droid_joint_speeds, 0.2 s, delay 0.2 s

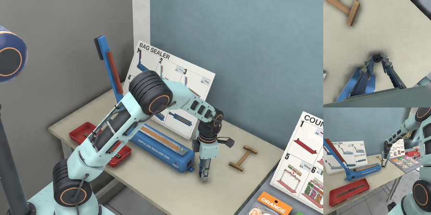R joints 38 36 22 103 -18 45 -143, 489 -180 24, 0 0 -100, -69 -72 0, 25. Torso joints 285. Base. Camera -425 -657 1143, 63 47 -62, 61 -80 1

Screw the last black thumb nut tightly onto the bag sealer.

[0.07, -0.20, 0.09, -0.06, 0.10, 0.25, -0.07, 0.89, 0.000, 0.000, 0.000, 0.00]
